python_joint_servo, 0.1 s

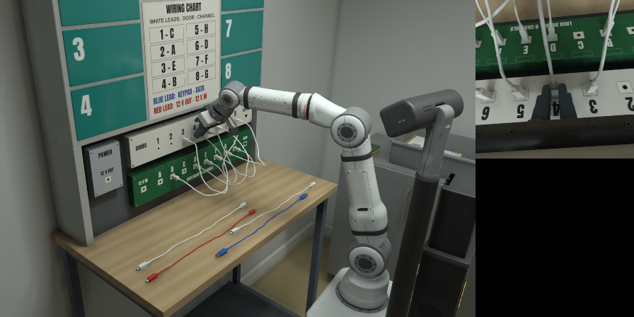R joints -9 10 80 -12 50 17, 675 61 239, 66 -6 -75, 7 100 -1, 11. Torso joints 289. Base. Camera -236 1134 774, 52 -75 -41, -81 -58 2
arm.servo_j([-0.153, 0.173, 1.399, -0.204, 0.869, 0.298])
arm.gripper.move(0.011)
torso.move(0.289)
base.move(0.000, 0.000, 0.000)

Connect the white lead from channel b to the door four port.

arm.servo_j([-0.152, 0.170, 1.413, -0.214, 0.833, 0.308])
arm.gripper.move(0.000)
